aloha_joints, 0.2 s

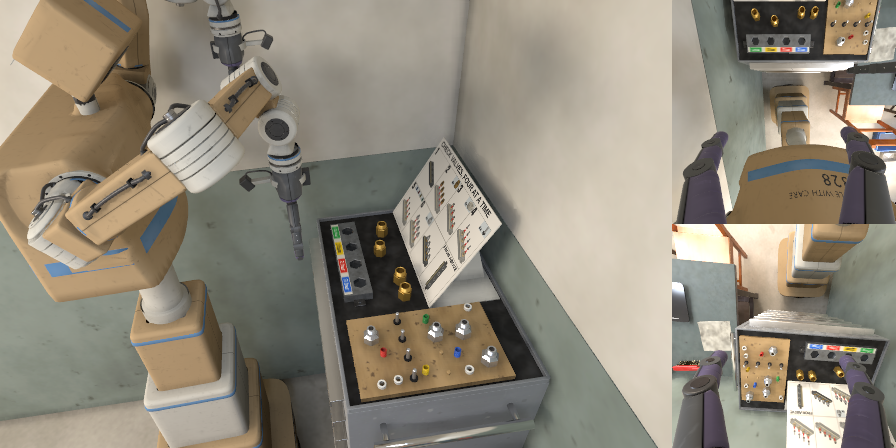R joints 125 20 -103 101 -84 32 79, 369 -178 363, 0 0 -100, 0 100 0, 126, tips 0 -74 146, 0 74 147. L joints 167 -5 -127 87 -42 79 -79, 295 61 535, 0 0 -100, 0 -100 0, 126, tips 0 75 146, 0 -74 147. Torso joints 754. Base. Camera 362 -897 941, 10 77 -63, 98 -17 -6
[2.917, -0.083, -2.223, 1.514, -0.728, 1.376, -1.375, 1.00, 0.000, 0.075, 0.146, 0.000, -0.074, 0.147, 2.176, 0.358, -1.795, 1.768, -1.460, 0.551, 1.378, 1.00, 0.000, -0.074, 0.146, 0.000, 0.074, 0.147, 0.754, 0.000, 0.000, 0.000]

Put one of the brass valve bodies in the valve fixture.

[2.916, -0.084, -2.225, 1.513, -0.728, 1.376, -1.376, 1.00, 0.000, 0.075, 0.146, 0.000, -0.074, 0.147, 2.175, 0.356, -1.796, 1.765, -1.460, 0.551, 1.376, 1.00, 0.000, -0.074, 0.146, 0.000, 0.074, 0.147, 0.754, 0.003, -0.003, 0.048]
